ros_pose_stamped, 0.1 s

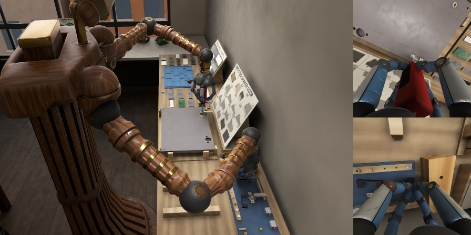R 695 -230 71, 3 17 -99, 83 55 12, 7, tips 0 -14 177, 12 0 178, 2 13 177, -11 -1 177. L 656 314 204, -1 -1 -100, -88 47 0, 35, tips 0 30 177, 29 -3 176, 0 -25 176, -26 0 176. Base. Camera 181 -1121 1097, 17 80 -57, 98 -21 -1
right_pose: {position: {x: 0.6951, y: -0.2305, z: 0.0709}, orientation: {x: -0.469, y: -0.879, z: -0.080, w: 0.027}}
right_gripper: {position: 0.0074}
right_thumb: {thumb_x: 0.0000, thumb_y: -0.0138, thumb_z: 0.1772}
right_index: {index_x: 0.0122, index_y: 0.0000, index_z: 0.1778}
right_middle: {middle_x: 0.0016, middle_y: 0.0132, middle_z: 0.1773}
right_ring: {ring_x: -0.0107, ring_y: -0.0008, ring_z: 0.1773}
left_pose: {position: {x: 0.6559, y: 0.3136, z: 0.2044}, orientation: {x: 0.514, y: -0.858, z: 0.004, w: 0.007}}
left_gripper: {position: 0.0352}
left_thumb: {thumb_x: 0.0000, thumb_y: 0.0297, thumb_z: 0.1767}
left_index: {index_x: 0.0291, index_y: -0.0033, index_z: 0.1764}
left_middle: {middle_x: -0.0005, middle_y: -0.0251, middle_z: 0.1758}
left_ring: {ring_x: -0.0259, ring_y: -0.0001, ring_z: 0.1757}
base: {forward: 0.0000, left: 0.0000, turn_left: 0.000}

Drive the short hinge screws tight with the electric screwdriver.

right_pose: {position: {x: 0.6949, y: -0.2303, z: 0.0710}, orientation: {x: -0.469, y: -0.879, z: -0.080, w: 0.027}}
right_gripper: {position: 0.0000}
right_thumb: {thumb_x: 0.0000, thumb_y: -0.0121, thumb_z: 0.1763}
right_index: {index_x: 0.0103, index_y: 0.0014, index_z: 0.1762}
right_middle: {middle_x: 0.0022, middle_y: 0.0110, middle_z: 0.1761}
right_ring: {ring_x: -0.0089, ring_y: -0.0024, ring_z: 0.1763}
left_pose: {position: {x: 0.6556, y: 0.3133, z: 0.2053}, orientation: {x: 0.513, y: -0.858, z: 0.004, w: 0.007}}
left_gripper: {position: 0.0206}
left_thumb: {thumb_x: 0.0000, thumb_y: 0.0052, thumb_z: 0.1621}
left_index: {index_x: -0.0049, index_y: -0.0017, index_z: 0.1555}
left_middle: {middle_x: 0.0005, middle_y: 0.0063, middle_z: 0.1564}
left_ring: {ring_x: 0.0075, ring_y: 0.0002, ring_z: 0.1547}
base: {forward: 0.0001, left: 0.0000, turn_left: 0.000}
